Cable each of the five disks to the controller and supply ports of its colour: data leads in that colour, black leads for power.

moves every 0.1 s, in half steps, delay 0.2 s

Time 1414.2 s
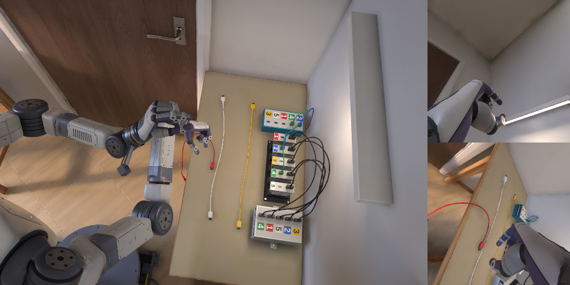C566 R498773365530575441563530571017t515524625i515570626m507543574r490540566l479539559e464745296 L490681343600492501508597478011t514472624i516435626m506456574r490460566l479461560e369727367

Lt501500500i499501499
Lt501500500i499501499
hold
hold
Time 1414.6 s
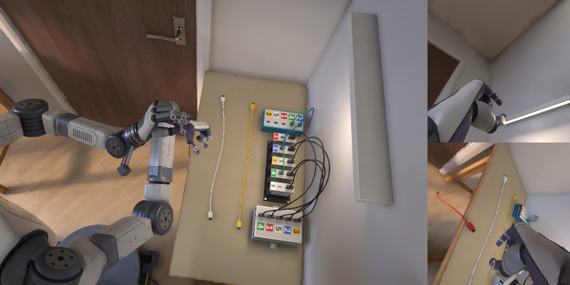C566 R498773365530575441563530571017t515524625i515570626m507543574r490540566l479539559e464745296 L490681344600492501508597478010t515471624i515436625m507456574r490460566l479461560e369727367

hold
hold
hold
hold
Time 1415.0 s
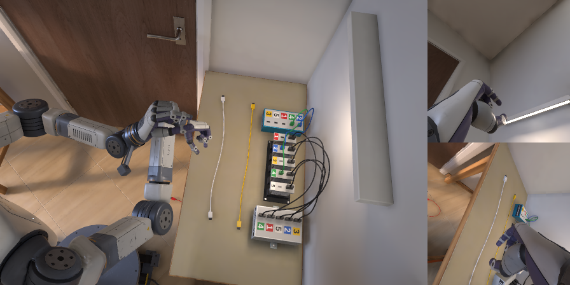C566 R498773365530575441563530571017t515524625i515570626m507543574r490540566l479539559e464745296 L490681344600492501508597478010t515471624i515436625m507456574r490460566l479461560e369727367

hold
hold
hold
Rt500497501i500504501
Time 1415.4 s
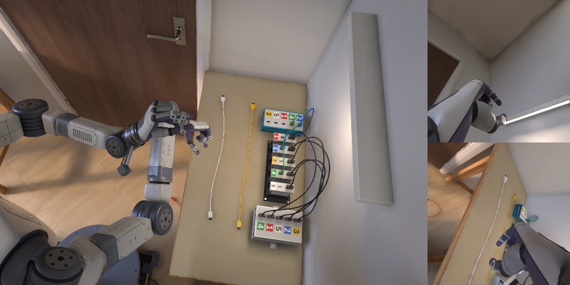C566 R498773365530575441563530571017t515524625i515570626m507543574r490540566l479539559e464745296 L490681344600492501508597478010t515471624i515436625m507456574r490460566l479461560e369727367

Rt500486502i499516502
Rt500477501i499524500
Rt500469498i500529497
Ri501521496
Rt500486497
hold
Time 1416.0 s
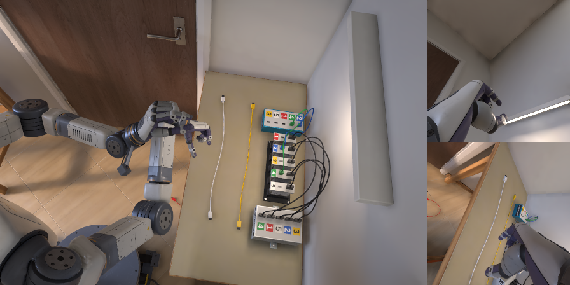C566 R498773365530575441563530571060t515497625i514599626m507543574r490540566l479539559e464745296 L490681344600492501508597478010t515471624i515436625m507456574r490460566l479461560e369727367

hold
hold
Le501482513
Le503460525
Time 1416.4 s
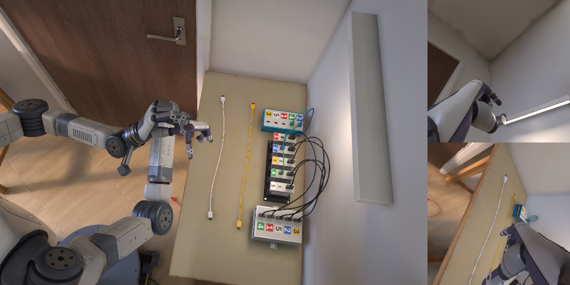C566 R498773365530575441563530571070t515488623i515603625m507543574r490540566l479539559e464745296 L490681344600492501508597478010t515471624i515436625m507456574r490460566l479461560e369727367

Le503448531
Re506496500 L500500500e505444530
R494504502t500510501i500489501 L499500503497502503500e501452525
R481508505503498503500t500511501i500488501 L497498510493508505500e492464523
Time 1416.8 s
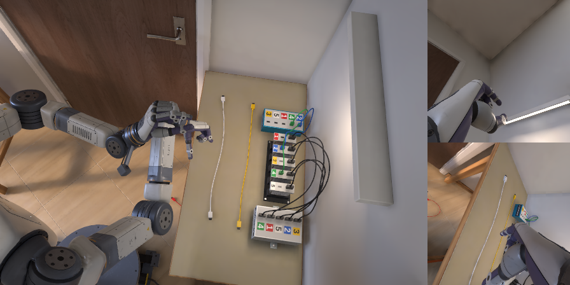C566 R498773365530575441563530571070t515488623i515603625m507543574r490540566l479539559e464745296 L490682343600492501508597478010t515471624i515436625m507456574r490460566l479461560e370718372

R461518511505496509500t500513500i500488499 L493496520487518510500
R446524515509496512500t500510496i500490490 L487494528481526512500
R434530517511494513500t500511490i500488483 L482494537478532515500
R424534519512492515500t501512484i501490485 L478492543474536516500
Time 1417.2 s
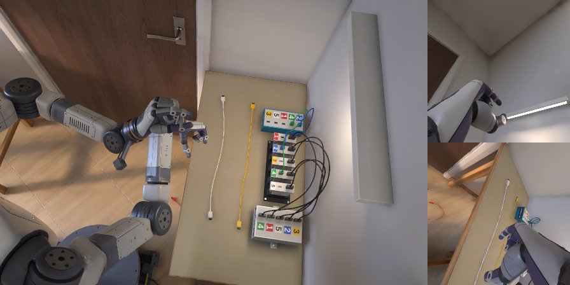C566 R492776367528578444561531573047t515503623i515587623m507543574r490540566l479539559e462747296 L489681346600497491500595470010t515471624i515436625m507456574r490460566l479461560e366712377

R417538519514490514500t501510486i501491491 L472490549471538520500
R415540518513490512500t501511491i501490497 L463488553469536521500
R416540516514488509500t500508497i500497499 L452486557471534520500e431468533
R414540512516484507500t500506499i500496499m500500499r500500499 L440484562472530522500
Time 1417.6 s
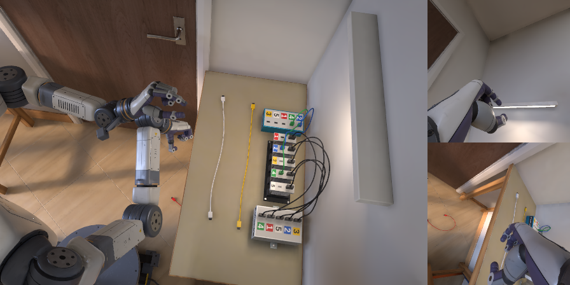C566 R476784371524585453553529580026t516517607i516573608m507543574r490540566l479539559e454752294 L483680355594506466479587455010t515471624i515436625m507456574r490460566l479461560e356707384

R418542504516480502500t500501500i500498500m500500501r500499500 L430484568475524525500
R419542497516476496500t500501500r500499500e480528459 L424484568480518525500e409462525
R429540489515474488500m500500501e505520453 L419484568482510526500e404442522
R446536478514472480500t500503499i500497499m500500499r500501500e522516446 L418484564486504529500
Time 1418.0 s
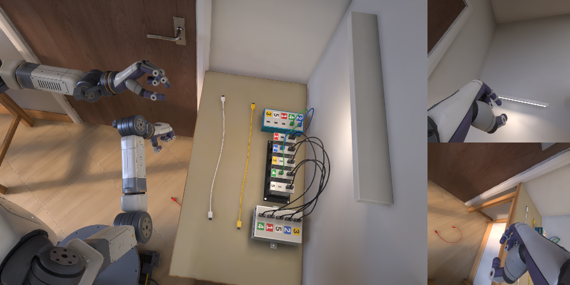C566 R459792374528590466542520589019t516522606i517569607m507543574r490540566l479539559e447757288 L470677368585513449457573447010t515471624i515436625m507456574r490460566l479461560e339700390

R467542470516476481500t501510497i502490496m500500497r500501498l500501498 L421484561490498534500
R481560469521486488500t500502500i500498500m499500500r500501500l500500501e507514458 L426484557492490540500e414460499
R498574477522502502500t500499501i499503502m500500501r500500501l500500501e498518441 L434486545493482542500e433506494
R510580487523514515500e489516455 L444494537491476542500e455514494
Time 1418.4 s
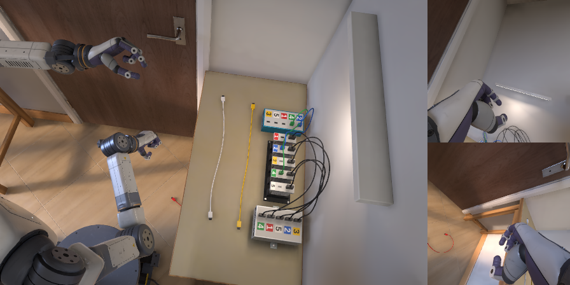C566 R451801369543588482529506596009t517529605i518563605m506543573r490540565l479539558e450761276 L454674381581528448443557441010t515471624i515436625m507456574r490460566l479461560e320686392

R518576497519522522500 L457492534492470540500
R523570504518524525500i500501500 L467490530489464537500
R524566506515526528500 L470486529488458530500
R524562506516528530500 L470484529488454524500
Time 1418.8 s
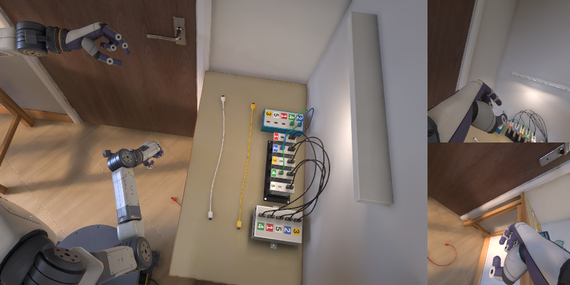C566 R453817369530595490541497591016t517525606i517568608m507543574r490540566l479539560e448763270 L444673388579547462443537427010t515471624i515436625m507456574r490460566l479461560e313686391

R520558507513526529500 L472480528489454517500
R517552506513524527500 L473482525489458511500
R517542506511520522500 L479484523492464507500
R514532503508514516500 L483488517494472507500
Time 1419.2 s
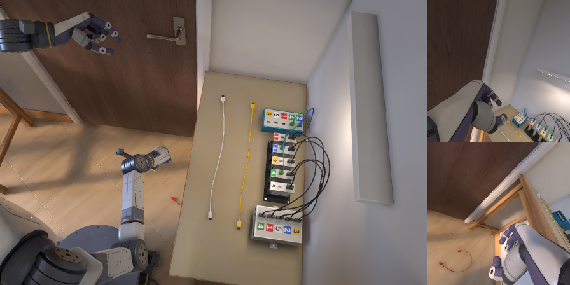C566 R457829370509600496557498582016t517525606i517569608m507543574r490540566l479539560e445764270 L438670395582555483465524410010t515471624i515436625m507456574r490460566l479461560e314681391

R510520503504510511500 L489492511498482505500e506478500
R504510500 L495496504499490503500
R501502502
hold
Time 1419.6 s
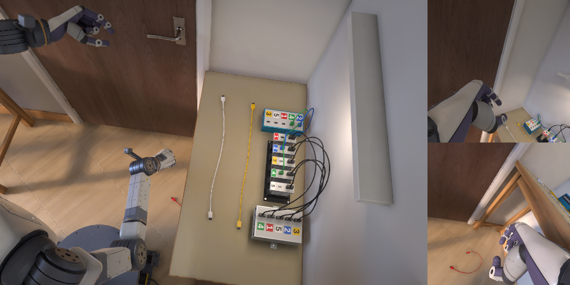C566 R459834371500600500564500577016t517525606i517569608m507543574r490540566l479539560e445764271 L436668398582558493478521405010t515471624i515436625m507456574r490460566l479461560e315677391

hold
L500500500
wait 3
R500506500 L501506502
R500512500e504510499 L501512502e500514500
R500520500e506520498 L500522500e500522500
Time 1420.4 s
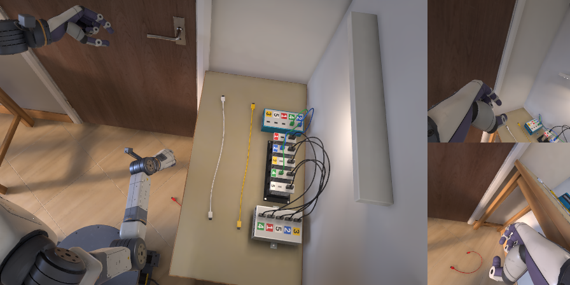C566 R459834371500600500564500577016t517525606i517569608m507543574r490540566l479539560e445764271 L436668398581558494478521405010t515471624i515436625m507456574r490460566l479461560e315678391

R500526500e503530497 L500528500e500528500
R500532500e501534497 L500532500e500532500
R500540500e499540498 L500538500e500540500
R500546500e500544500 L500544500e500546500
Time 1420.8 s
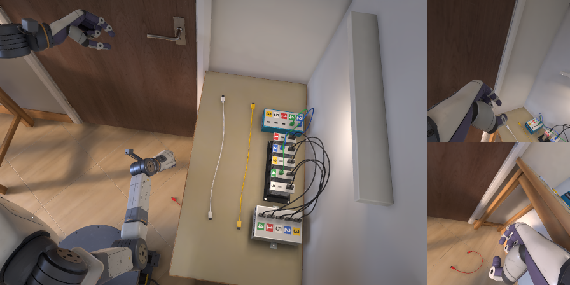C566 R459838371500600500564500577016t517525606i517569608m507543574r490540566l479539560e445769271 L436673398581558493478521405010t515471624i515436625m507456574r490460566l479461560e315683391

R500552500e498546501 L500552500e498550501
R500556500e499546503 L500558500e498552501
R500554500e498546501 L500556500e498552501
R500548500e500546500 L500550500e498550501
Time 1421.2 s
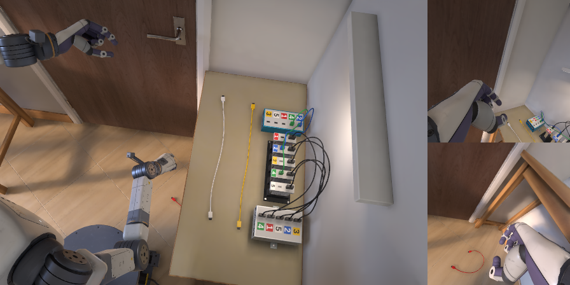C566 R459848371500600500564500577016t517525606i517569608m507543574r490540566l479539560e445778272 L436682398581558493478521405010t515471624i515436625m507456574r490460566l479461560e315693391

R500544500e499546498 L500544500e500546500
R500544500e499546498 L500542500e500544500
R500546500e500546500 L500544500e500544500
R500546500e500546500 L500546500e500546500
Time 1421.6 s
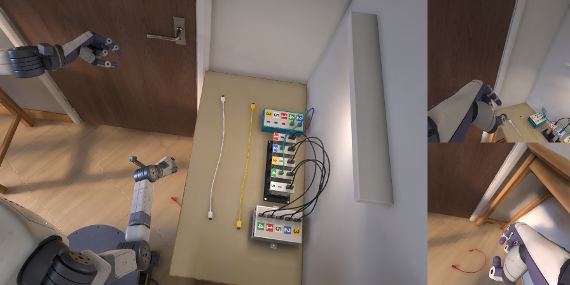C566 R459858371500600500564500577016t517525606i517569608m507543574r490540566l479539560e445787272 L436692398581558493478521405010t515471624i515436625m507456574r490460566l479461560e315702391

R500546500e500544500 L500546500e500546500
R500544500e500544500 L500544500e500544500
R500542500e501544497 L500542500e500542500
R500544500e502544499 L500544500e500544500
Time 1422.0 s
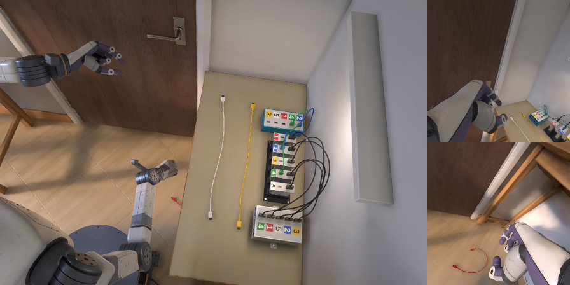C566 R459868371500600500564500577016t517525606i517569608m507543574r490540566l479539560e445796272 L436702398581558493478521405010t515471624i515436625m507456574r490460566l479461560e315712391

R500544500e500544500 L500544500e500546500
R500544500e500544500 L500544500e500544500
R501542502e499544498 L500544500e500544500
R500546500e500546500 L500546500e500546500
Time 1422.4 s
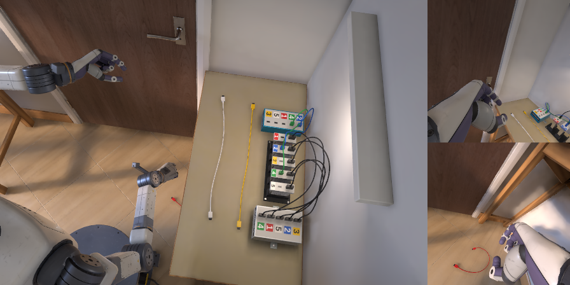C566 R459876371500600500564500577016t517525606i517569608m507543574r490540566l479539560e445805272 L436710398581558493478521405010t515471624i515436625m507456574r490460566l479461560e315720391

R500546500e499546498 L500546500e500546500
R500544500e501546497 L500544500e500544500
R500546500e499546498 L500546500e500546500
R500546500e499546498 L500546500e500546500
